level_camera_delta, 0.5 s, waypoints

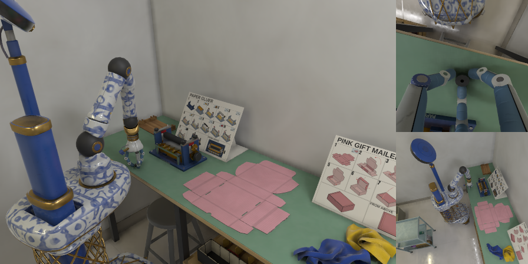R -374 899 1544, -1 100 0, -46 0 89, 27, tips 0 -21 147, 19 11 147, -19 11 146. Base. Camera 915, -2 43 90, 100 6 0

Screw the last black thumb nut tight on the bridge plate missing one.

R500500500499502500478t500510497i488493495m512493496 B500500500
